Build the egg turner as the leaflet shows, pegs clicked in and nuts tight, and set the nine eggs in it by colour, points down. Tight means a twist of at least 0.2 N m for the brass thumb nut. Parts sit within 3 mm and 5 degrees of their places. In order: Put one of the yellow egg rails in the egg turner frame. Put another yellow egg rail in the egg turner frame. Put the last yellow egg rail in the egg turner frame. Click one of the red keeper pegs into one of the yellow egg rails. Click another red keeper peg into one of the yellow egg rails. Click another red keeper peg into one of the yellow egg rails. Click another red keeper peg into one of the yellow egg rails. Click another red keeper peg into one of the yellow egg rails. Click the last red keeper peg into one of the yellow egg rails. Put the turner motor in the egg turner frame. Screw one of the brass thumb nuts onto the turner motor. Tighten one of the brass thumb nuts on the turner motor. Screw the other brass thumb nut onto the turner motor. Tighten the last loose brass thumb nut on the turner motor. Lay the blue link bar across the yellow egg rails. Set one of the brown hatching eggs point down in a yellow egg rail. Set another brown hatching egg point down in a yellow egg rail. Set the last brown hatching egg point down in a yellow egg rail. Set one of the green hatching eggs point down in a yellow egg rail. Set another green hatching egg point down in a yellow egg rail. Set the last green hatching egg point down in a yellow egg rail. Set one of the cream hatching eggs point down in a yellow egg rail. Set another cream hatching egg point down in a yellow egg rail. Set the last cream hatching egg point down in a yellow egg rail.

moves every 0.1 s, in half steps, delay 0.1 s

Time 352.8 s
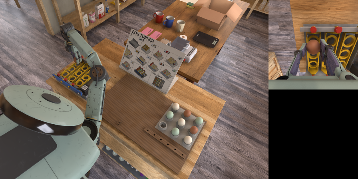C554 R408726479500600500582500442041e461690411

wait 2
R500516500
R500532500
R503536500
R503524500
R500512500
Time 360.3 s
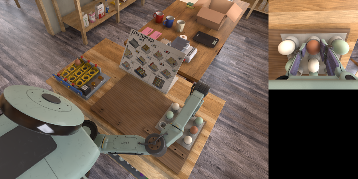C554 R594734377499600500579501438041e536701314

hold
R499500498500500500497
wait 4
R500478500
R497454500
R483426507
R467412516
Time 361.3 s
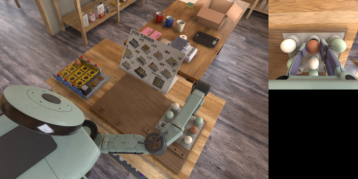C554 R594730377499600500579501438041e535698315

R440420529499500498500
R417440539
R406468544
R398484547
R394494548
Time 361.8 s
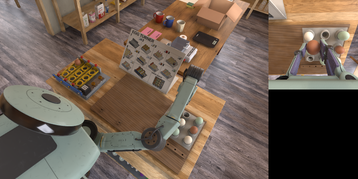C554 R578713385501600500579499438041e532689316

R392498549501498502500
R392500549
R393502551
R393502551
R393500551e500492527
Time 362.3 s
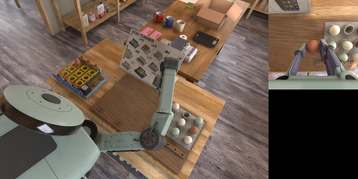C554 R550712397501600500579499439041e530686316

R395500550501498502500
R393500551
R397500548
R394500548
R394500548
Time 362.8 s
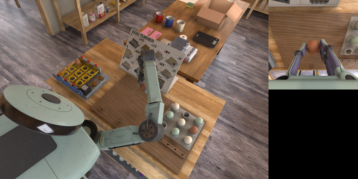C554 R523712410501600500580499440041e529682325

R395500550500498503500e499502570
R393500551e498506578
R393502551e488500578
R395500550e484504583
R395500550e481504586
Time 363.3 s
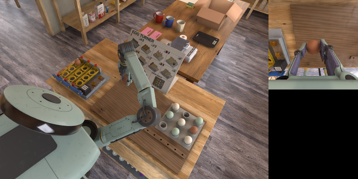C554 R496712422500600500580500440041e526679342

R395500550501498502500e476508592
R395500547e470508591
R394500548e458500588
R397500548e450492581
R397500548502498499500e446508589
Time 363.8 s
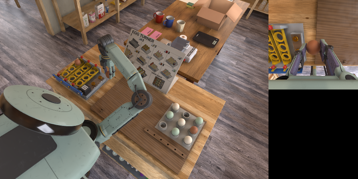C554 R468712435500600500581500441041e518680366

R397500548e441510588
R395502550
R397500548501500502500
R395498550
R395500550
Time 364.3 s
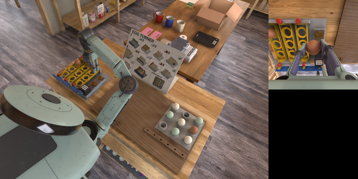C554 R441712447500600500581499442041e501680387

R397500548503498500500
R397502548
R397510548
R399522549
R416538541
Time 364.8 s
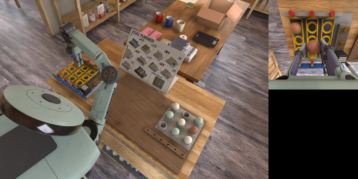C554 R413713460500600500582500443041e476680402

R433552534
R463554520
R484546509
R500526503
hold
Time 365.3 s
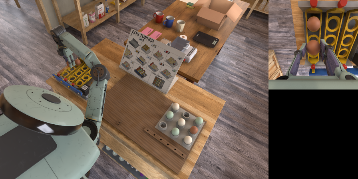C554 R399724467500600500582500443041e464686408

R503502500
hold
hold
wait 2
R500516500
R500532500
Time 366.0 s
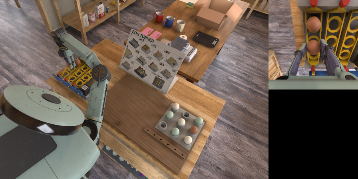C554 R399726467500600501582500443041e465686408

R501536502
R503526500
R500514500
R500508500
hold
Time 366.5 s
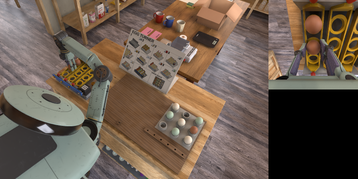C554 R399732467500600501582500443041e467689409

R502502499498500501509
hold
hold
hold
hold
